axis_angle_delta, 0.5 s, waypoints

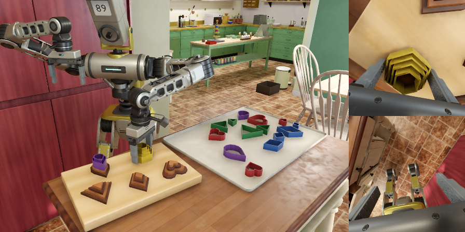R 325 -106 252, 0 0 -100, 0 -100 0, 110. L 485 229 48, 0 0 -100, 95 -30 0, 81. Base. Camera 1271 460 546, -91 -13 -40, -15 99 1

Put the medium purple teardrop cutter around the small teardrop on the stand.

right position: 0.0 -0.1 0.0
left position: 0.0 0.0 1.2; rotation: -0.02 -0.04 -1.00 0.5; gripper: 7.8
base: -0.1 0.0 0.0
